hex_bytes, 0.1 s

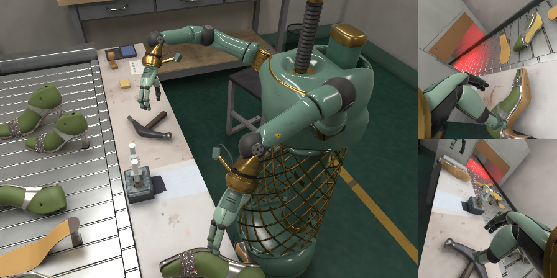R -183 635 888, 9 99 -14, -41 -9 -91, 53, tips 12 6 104, 18 72 105, 3 72 105. L 31 612 384, 0 100 0, 45 0 89, 74, tips 13 4 104, 18 -82 105, 4 -83 106. Camera 773, 0 67 74, 100 0 0

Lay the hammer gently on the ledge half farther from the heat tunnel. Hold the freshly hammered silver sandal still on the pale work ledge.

7FC7FE8018008008005778008008008008008008008008007FE8127EF80080080013A800800800800800800800800800
